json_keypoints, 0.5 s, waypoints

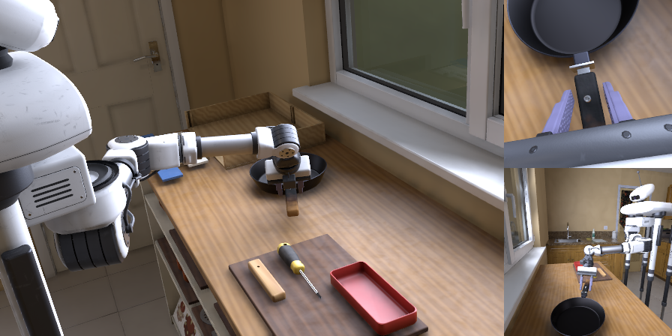R 827 312 61, 29 46 -84, 85 -53 1, 43. Base. Camera 74 -891 760, 43 81 -40, 85 -52 -12
{"arm": {"points": [791.8, 256.9, 161.4, 800.4, 328.4, 60.4, 853.5, 295.3, 60.9]}, "base": [0.0, 0.0, 0.000]}

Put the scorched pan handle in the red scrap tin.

{"arm": {"points": [789.1, 252.7, 162.0, 815.5, 313.0, 61.1, 832.8, 302.2, 61.3]}, "base": [-0.1, 0.2, 0.000]}
